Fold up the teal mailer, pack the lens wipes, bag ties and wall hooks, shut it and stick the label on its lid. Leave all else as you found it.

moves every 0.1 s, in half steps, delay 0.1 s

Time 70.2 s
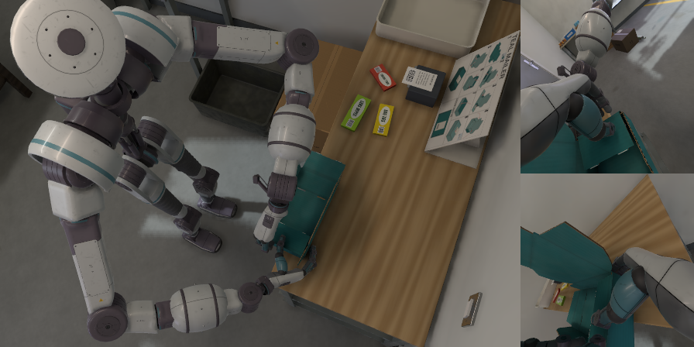C569 R483925340522520596590534473092t525501653i529613654m506613654e341869278 L459914345506600497545500589024t521464653i530420654m506420654e488840478

Rt490505500 L499528498
Rt490505500m499498501
Rt490505500
Rt490505500
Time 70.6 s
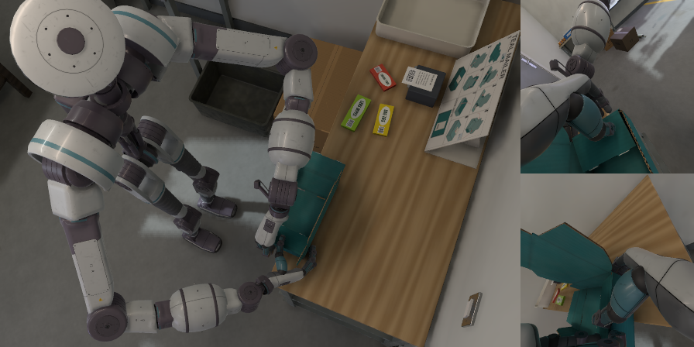C569 R483925340522520595590534472091t523502653i529613654m506613655e340869278 L459919345506600497545500589024t521464653i530420654m506420654e487842478

hold
Rt489505499
L501508502
R499508498m499497499 L500522500e498504501
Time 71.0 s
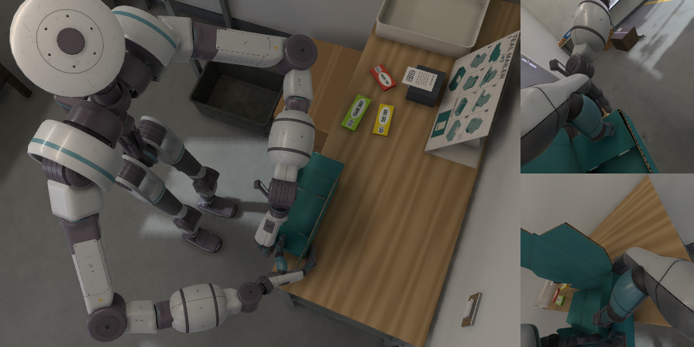C569 R483925340522520595590534472091t523502653i529613654m506613655e341869278 L459919345506600497545500589024t521464653i530420654m506420654e487842478

R498506497 L500536500
R498504497500498497500t489505500 L498544501
R498504497 L498548501500498500500
R498502497500498497500 L497544500
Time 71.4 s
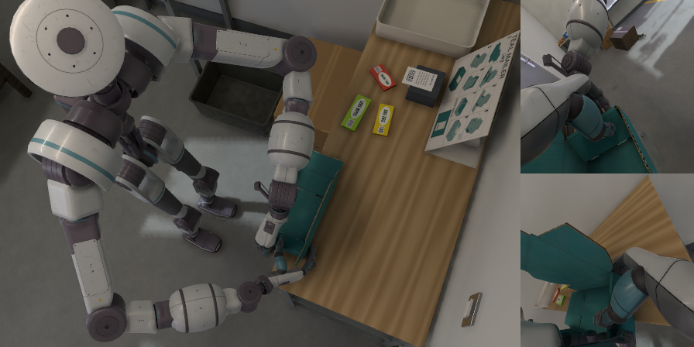C569 R482924340521520596590534473091t520502653i529613654m505613654e340868277 L459925345506600498545500589025t521465653i530420654m506420654e486845477

R498500494t492506500m500498500 L497538500
R499502496 L497524500t501498500
Rt495504499
Rt496504499m501499500
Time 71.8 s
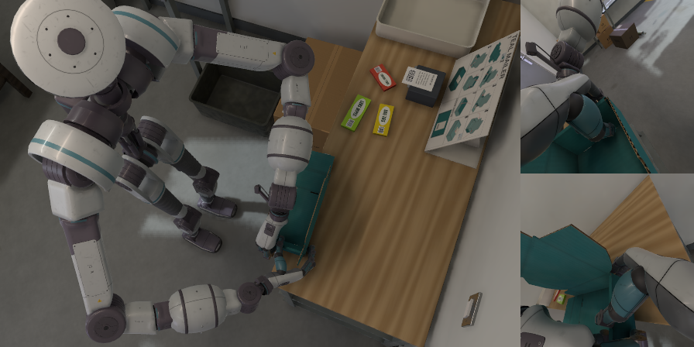C569 R482923340521520596590534473088t518504653i529613654m505612654e340868277 L458932345506600497544500590026t521466654i530420654m506420654e485848477

Rt497503499
Rt498502500m501500500 Lt501497499
Rt498501500 L500504500500500503500t500498499i501500500m500503500
Rt499500500 L502504499501500504500m500504500
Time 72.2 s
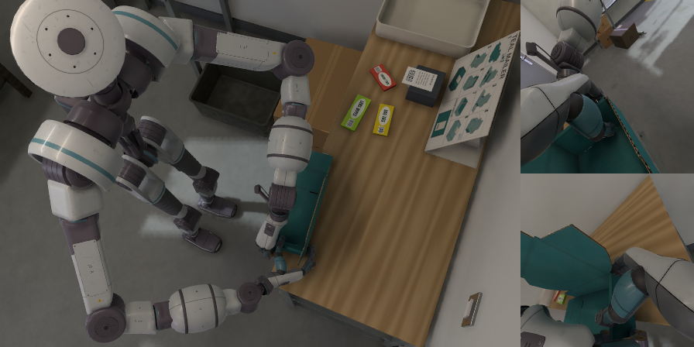C569 R482924340521520596590534473087t518505653i529613654m506612654e340868277 L458931345506600497544500590025t521465653i530419655m506420654e485848477

Rt499500500m500501500 L502502499502500506500t500499500
Rt499500500 L502502499503500508500i500501500m500499500
Rt499499500 L502504499505500506500t501490498i499506498m500501499
L502504499505500506500t502480495i499512497m501504498
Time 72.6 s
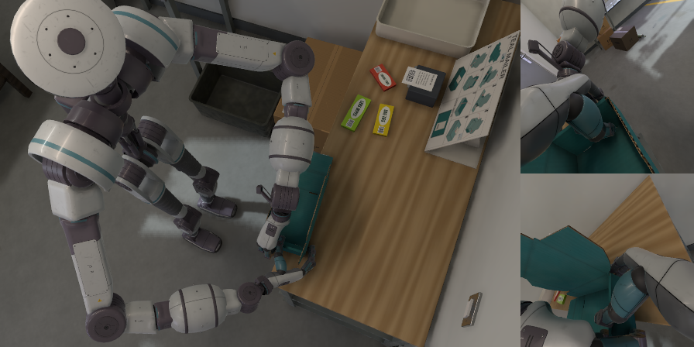C569 R482924340521520596590534473088t520504653i529613654m506613654e340869278 L458932345501600499544500590025t521466653i530419655m506421654e485848476

L502502499502500506500t502475492i499516495m501508497
Rt499499500
L500502500501500502500i500516495m500508497
hold
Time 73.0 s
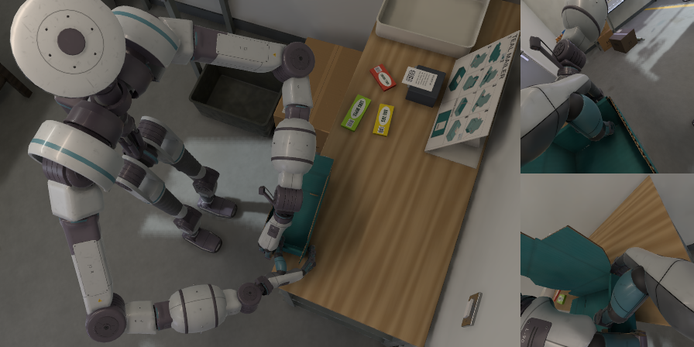C569 R482924340521520596590534473089t521503653i529613654m506613654e340869278 L458932344498600500544500590019t521461653i530420654m506423654e485848475

hold
hold
hold
hold
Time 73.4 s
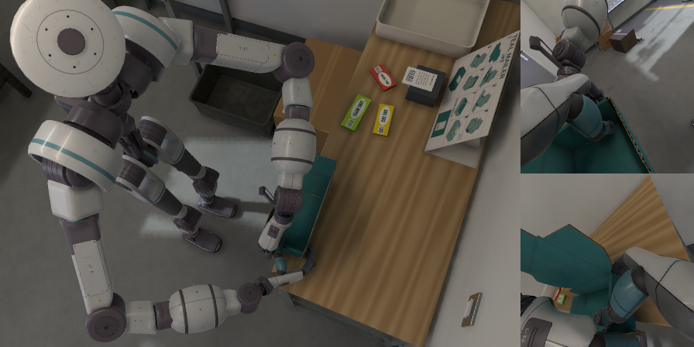C569 R482924340521520596590534473090t522503653i529613654m506613654e340869278 L458932344498600501544500590016t521460652i530423654m506424653e485848475

hold
hold
L501500502
hold
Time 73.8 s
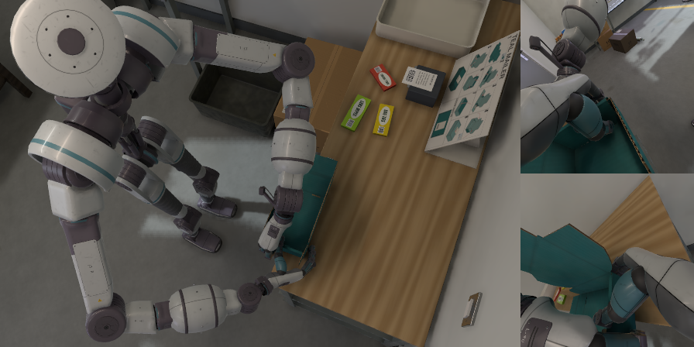C569 R482924340521520596590534473090t522503653i529613654m506613654e340869278 L458932344498600501544500590015t520459652i530423654m506424653e485848475

hold
Lt504481494m500506498
Rt497500500
hold
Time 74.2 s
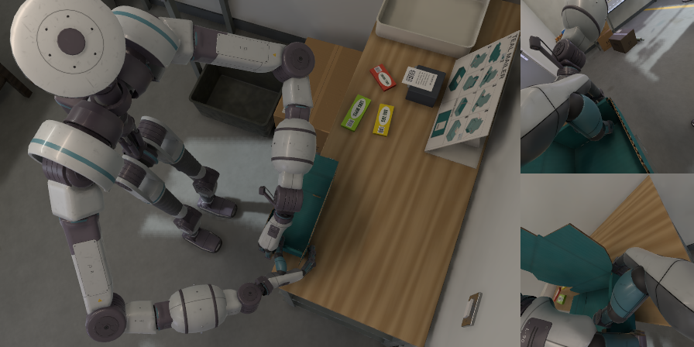C569 R482924340521520596590534473090t522503653i529613654m506613654e340869278 L458932345498600501544500590015t520459652i530423654m506424653e485848475

hold
hold
hold
hold
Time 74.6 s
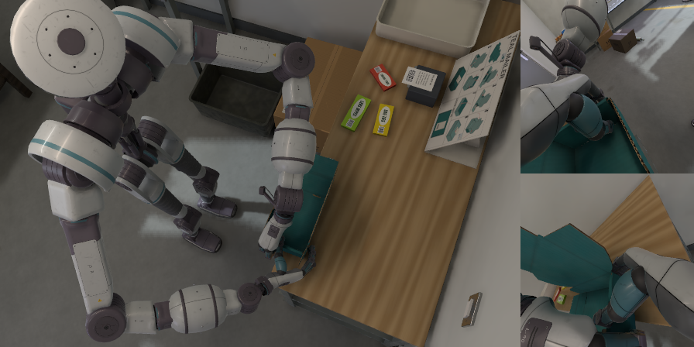C569 R482924340521520596590534473090t522503653i529613654m506613654e340869278 L458932345498600501544500590014t521458652i530423654m506424653e485848475

hold
hold
R499510498t496500500 L502502503
R499518498 Lt505482494i499513496
R499524498 L502500503
